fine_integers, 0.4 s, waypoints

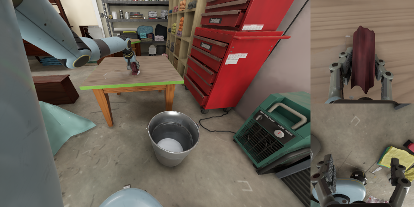R 623 -241 505, -4 0 -100, 0 -100 0, 104. L 593 740 497, 46 34 -82, 69 -72 9, 35. Head 46 39. Camera 154 62 785, 54 56 -63, 72 -69 0
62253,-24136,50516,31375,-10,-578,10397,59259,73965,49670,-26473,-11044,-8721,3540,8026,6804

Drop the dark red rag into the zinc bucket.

62258,-24118,50525,31377,-4,-580,10396,59159,71622,49420,-26244,-10702,-8360,2679,8015,6828
